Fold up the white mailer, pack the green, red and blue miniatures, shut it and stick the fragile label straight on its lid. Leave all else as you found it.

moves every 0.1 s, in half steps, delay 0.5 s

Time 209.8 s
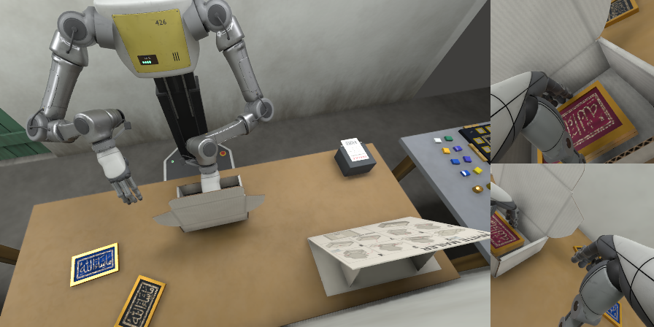C557 R401679346504600492545491411104t509489633i525613635m507613635r489613631e311666401 L465712344500600498478502598104t509511633i525387634m507386634r489385631e513680439

R446510410502506501500 L551420514500506500500e546468494
R448510411502506501500 L580444522500508500500e568468521
R450510411500506503500 L598466528498510499500e578472546
R450510411500506503500 L607480529496512499500
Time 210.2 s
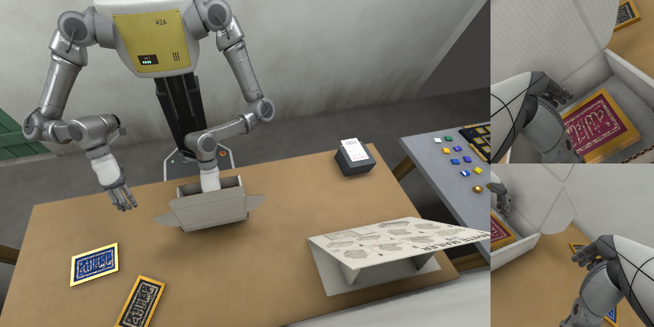C557 R396680339504600493544492411104t508488632i525615634m507615634r489615630e308664400 L465703344500600498478502598104t509510633i525387635m507387635r489387631e514678436

R449512410502508501500 L608486530496514499500
R449516412502508501500 L607486529497514500500
R453524420499506502500 L605486528497512500500
R462534439499504502500 L604486527497512500500
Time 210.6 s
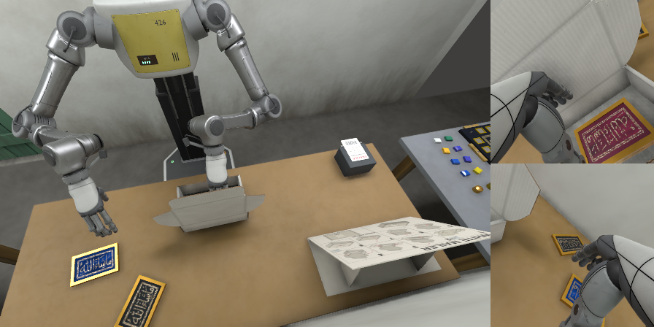C557 R385683319503600496541496409104t508487632i525615634m507615634r489615630e305658397 L475686346500600498482502598104t509510633i525387635m507387635r489387631e522672435

R478544465 L600486529496512499500
R490540486 L591486528496512499500
R497522498 L575488522498510499500
L551490514498506499500
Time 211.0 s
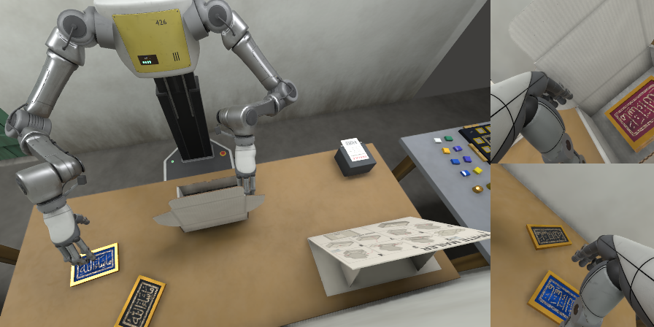C557 R373686299501600499536498407104t508487632i525615634m507615634r489615630e308653391 L498682352500600495492505600104t509510633i525387635m507387635r489387631e540666450

L524494507
hold
hold
hold
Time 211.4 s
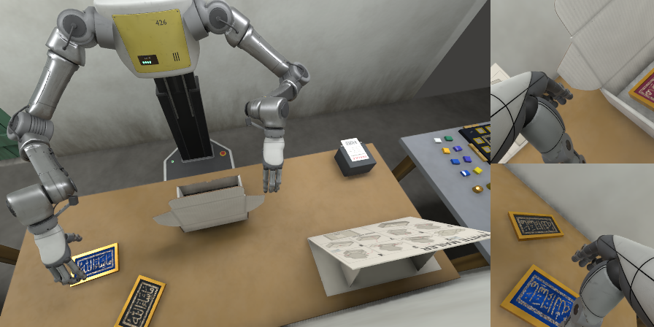C557 R368695290501600499534499406104t508487632i525615634m507615634r489615630e311653389 L520679357500600492502508600104t509510633i525387635m507387635r489387631e552656466

hold
hold
R499496504 L496500502
hold
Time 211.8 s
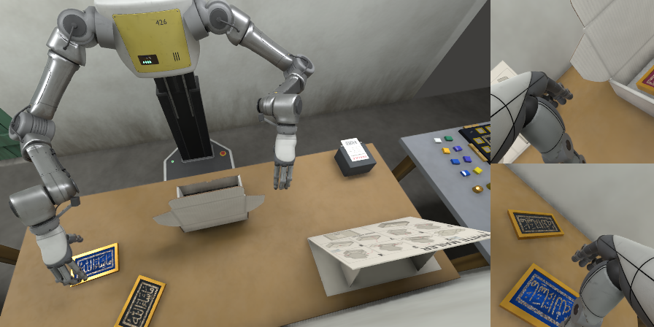C557 R368696290500600499534498406104t508487632i525615634m507615634r489615630e311654389 L527678359500600491505509599104t509510633i525387635m507387635r489387631e555653470

R500498503
hold
hold
R499528502500502500500t500502501i500499501m500498501r500499501
R499558502t500503501m500499500
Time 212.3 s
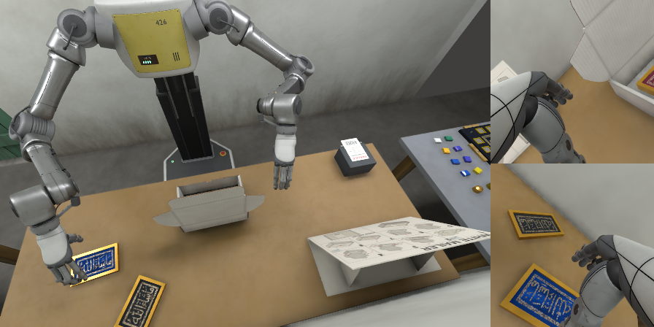C557 R368696290501600498534498406104t508487632i525615634m507615634r489615630e311654389 L527679359500600491504509600104t509510633i525387635m507387635r489387631e555653470

R499570502500502500500t500508502i499496501m500497500
R500570500498502499500t500501500i500498500m500499500r500499500
R500556500
R500540503i500502500
R498520503
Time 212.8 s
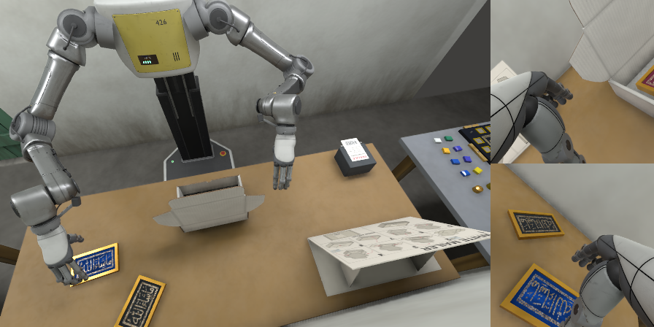C557 R368698290500600499534499406104t508487632i525615634m507615634r489615630e312655389 L526679359500600491504509600104t509510633i525387635m507387635r489387631e555653470

Re503498495
hold
Rt501506501i500498501m500499501r500499500
Rt501509501i500495501m500496501r500495500
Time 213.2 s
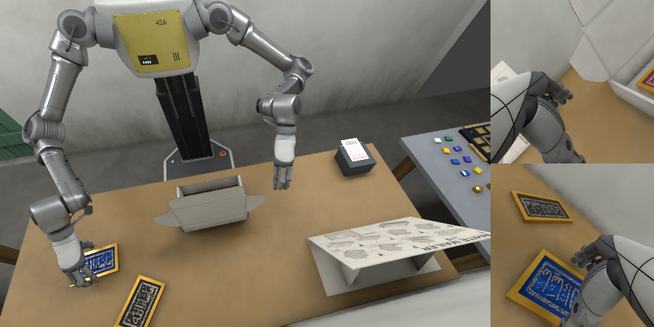C557 R368713289501600498533498406104t509491633i525612634m507613635r489614631e316661391 L526679359500600491504509600104t509510633i525387635m507387635r489387631e555653470

Ri500491501m500492501r500492500
Rt501506500i500490500m500490500r500490500
Rt500501501i500504499m500490500r500494500
Rt501514502i500501501m499500500r500498501
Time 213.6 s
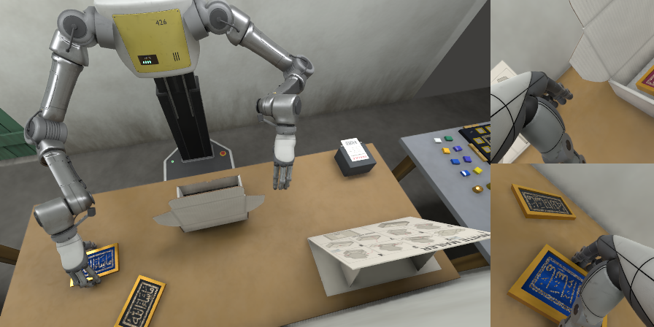C557 R368715290501600498533498405104t509490633i525613635m507613635r489614631e316661392 L526679359500600491504509600104t509510633i525387635m507387635r489387631e555653470

Rt501527501i499494502m500499500r500501501
Rt502537500i499484504m500496501r500501500
Rt501532499m500491500r500494501
Rt501530499i499483503m500488500
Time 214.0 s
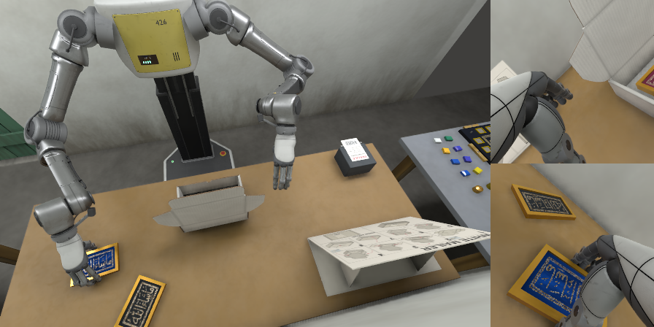C557 R368715290501600498533498405095t510496633i525606636m507607636r489607631e316661392 L526679359500600491504509600104t509510633i525387635m507387635r489387631e555653470

Rt500529499i499482503m500487500r500492502
Rt500529499
Rt501531499i499485503m500490500r500494501
R500494503t501532499r500495501
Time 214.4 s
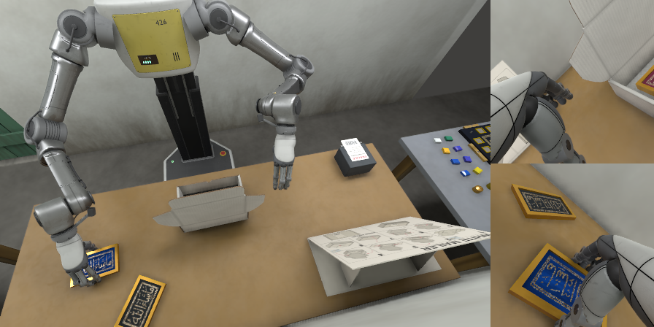C557 R368715290501600498533498405093t510500634i525610636m507609635r489609631e316661392 L526679359500600491504509600104t509510633i525387635m507387635r489387631e555653470

R499466502t501532499
R498434503500502500500t500531499
R497408508t500531499
R497398518500502500500t500531499
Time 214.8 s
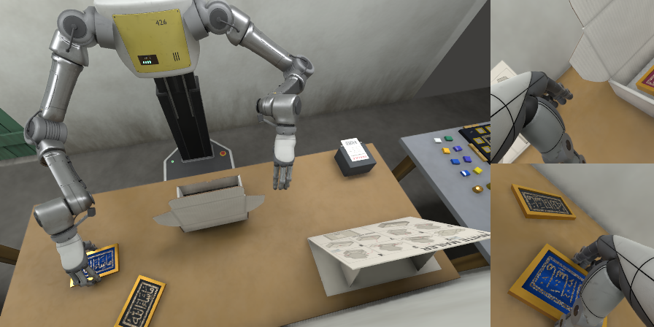C557 R368715290501600498533498405093t510499634i525608636m507607635r489608632e316661392 L526679359500600491504509600104t509510633i525387635m507387635r489387631e555653470

R492406543500504500500t500531499
R485424570500504500500t500531499
R486456593502504501500t500531499e445494539
R496480603503504500500t500531499
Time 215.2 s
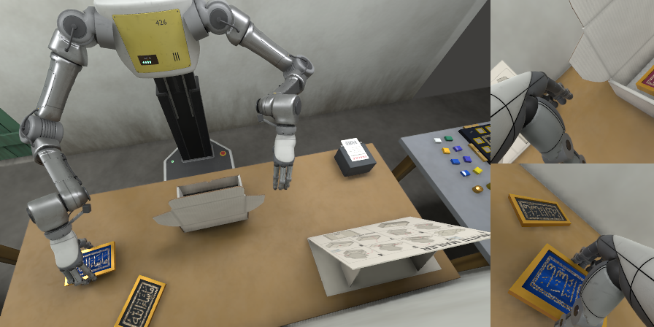C557 R368706290501600498532498405093t510499634i525609636m507608635r489608632e314659391 L526679359500600491504509600104t509510633i525387635m507387635r489387631e555653470

R528494596503504500500t500531499
R561500583t499531499
R586502569503502500500t499531499
R597500557503504500500t499531499
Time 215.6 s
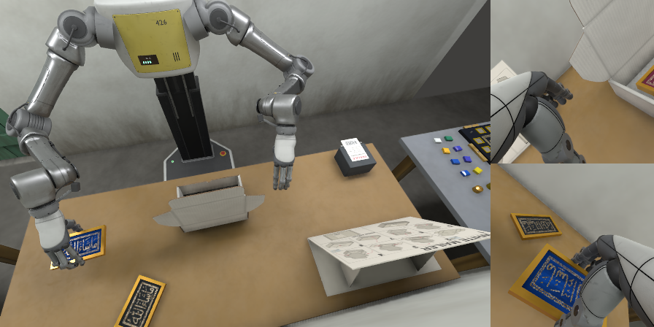C557 R366688301500600497529497404093t510499634i525609636m507608635r489608632e305654394 L526679359500600491504509600104t509510633i525387635m507387635r489387631e555653470

R602498546502504501500t499531499
R604498540500504500500t499531499m500489501
R605498535500504500500t499531499
R604498532t499531499e588518469
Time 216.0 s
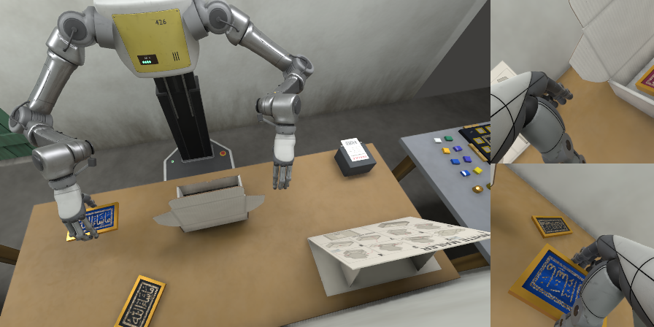C557 R374687320500600497527497404093t510499634i525609636m507608635r489608632e301658402 L526679359500600491504509600104t509510633i525387635m507387635r489387631e555653470

R604498530t499531499e588512469
R605498528501500498500t499531499e592510474
R605498528t498531499e594508478
R605498528t498531499r500495501e596504482
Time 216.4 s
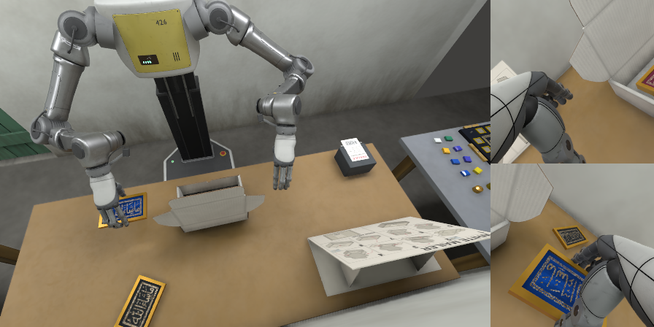C557 R397687329500600498523498403093t510499634i525609636m507608635r489608632e315666397 L527679359500600491504509600104t509510633i525387635m507387635r489387631e555653470

R604498527t498531499e595500487
R604498527t498531499e596496489
R604498527t498531499e596492492
R602500526t498531499e588478484
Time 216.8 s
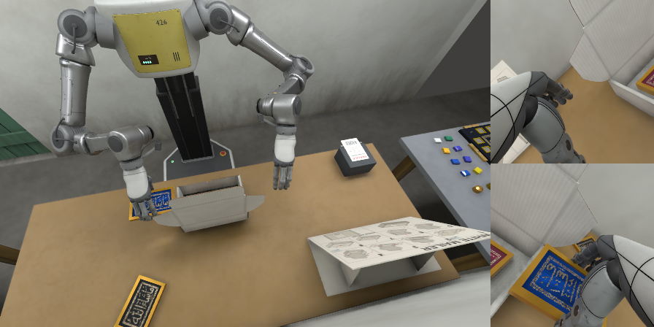C557 R421687335500600499522498402093t510499634i525609636m507608636r489608632e335670391 L527679359500600491504509600104t509510633i525387635m507387635r489387631e555653470

R594508523498500499500t498531499e566456469
R580522518t498531499e554458472
R549538508t498531499e536482491
R522544501t498531499
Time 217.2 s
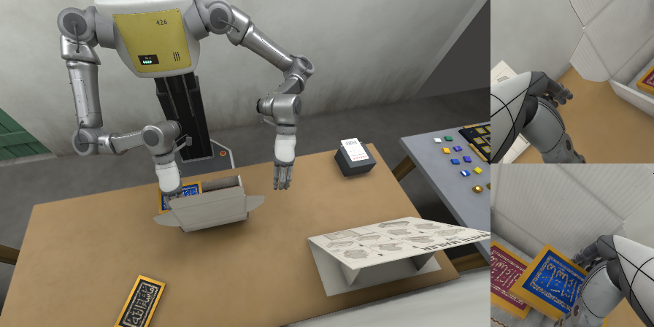C557 R444687341500600499522499402093t510499634i525609636m507608636r489608632e356670388 L527679359500600491504509600104t509510633i525387635m507387635r489387631e555653470

R504528498t497531499
Rt497531499
Rt497531499
Rt497531499r501496500
